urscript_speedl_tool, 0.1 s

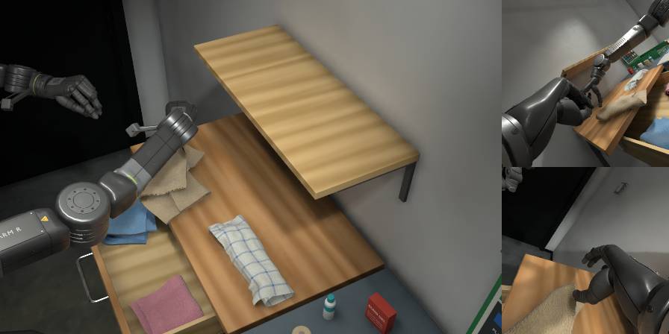R -196 905 1122, -3 92 38, -9 -38 92, 60, tips 15 9 124, 24 85 125, 6 84 125, -10 40 66, -21 39 59. L -402 850 1125, 72 65 -24, -61 76 21, 0, tips 15 -42 123, 24 -50 125, 6 -50 125, -10 -42 60, -22 -40 54. Base. Camera 1771, 0 68 73, 100 1 0

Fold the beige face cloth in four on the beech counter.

speedl(in_tool([0.011, -0.007, -0.084, -0.08, -0.12, 0.27]), a=5) # right
rq_move(94) # right
set_thumb([0.000, 0.000, 0.000]) # right
set_index([0.000, 0.000, 0.000]) # right
set_middle([0.000, 0.000, 0.000]) # right
set_ring([0.000, 0.000, 0.000]) # right
set_little([0.000, 0.000, 0.000]) # right
speedl(in_tool([0.000, 0.000, 0.000, 0.00, 0.00, 0.00]), a=5) # left
rq_move(255) # left
set_thumb([0.000, 0.000, 0.000]) # left
set_index([0.000, 0.000, 0.000]) # left
set_middle([0.000, 0.000, 0.000]) # left
set_ring([0.000, 0.000, 0.000]) # left
set_little([0.000, 0.000, 0.000]) # left
set_base([0.000, 0.000, 0.00])
